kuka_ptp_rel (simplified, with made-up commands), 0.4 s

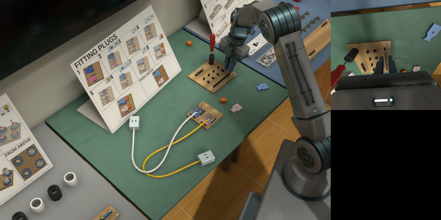R joints 35 41 -16 90 25 59 45, 463 -363 813, 6 21 -98, -95 31 1, 12. Torso joints 412. Base. Camera 146 788 1932, 30 -57 -76, -90 -44 -2

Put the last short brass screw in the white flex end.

PTP_REL {A1 0.34, A2 0.52, A3 0.05, A4 -0.20, A5 0.14, A6 -0.23, A7 -0.39}
